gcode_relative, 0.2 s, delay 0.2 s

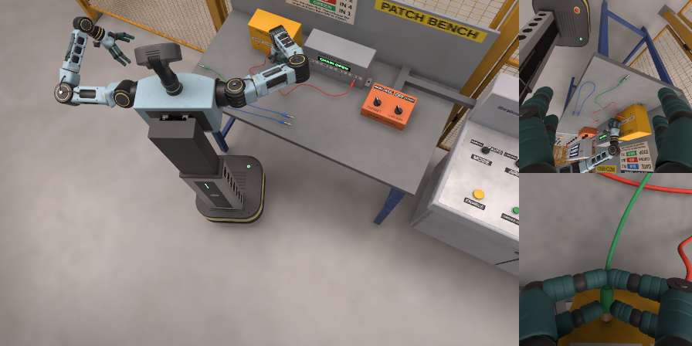R 463 -371 948, 2 0 -100, 38 93 0, 0, tips 19 -5 109, 19 7 109, -19 12 108, -19 -10 108. L 362 334 1204, 2 -52 -85, 100 4 0, 112, tips 19 66 131, 19 -66 131, -19 -66 131, -19 66 131. Base. Camera -736 -539 2659, 32 13 -94, 6 -99 -12

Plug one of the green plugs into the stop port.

T1 G91 G1 X-2.1 Y1.3 Z-0.1
